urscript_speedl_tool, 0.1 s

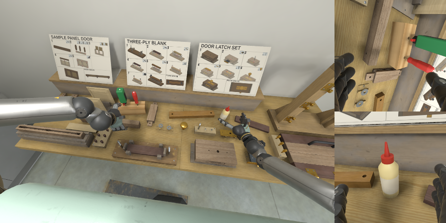R 414 705 490, -12 27 95, 99 -1 13, 126, tips 0 -75 145, 23 74 147, 0 74 147, -23 74 147. L -256 592 424, -4 78 63, -11 -63 77, 110, tips 0 65 145, 23 -62 147, 0 -62 147, -23 -63 147. Base. Head 7 52. Camera 1621, 0 79 61, 100 0 0

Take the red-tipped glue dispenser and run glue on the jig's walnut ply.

speedl(in_tool([-0.006, -0.003, 0.011, 0.00, 0.00, 0.00]), a=5) # right
rq_move(3) # right
set_thumb([0.000, 0.029, 0.000]) # right
set_index([0.000, -0.029, 0.000]) # right
set_middle([0.000, -0.029, 0.000]) # right
set_ring([0.000, -0.029, 0.000]) # right
speedl(in_tool([0.000, 0.000, 0.000, 0.00, 0.00, 0.00]), a=5) # left
rq_move(32) # left
set_thumb([0.000, 0.000, 0.000]) # left
set_index([0.000, 0.000, 0.000]) # left
set_middle([0.000, 0.000, 0.000]) # left
set_ring([0.000, 0.000, 0.000]) # left
set_base([0.000, 0.000, 0.00])
set_head([0.00, 0.00])
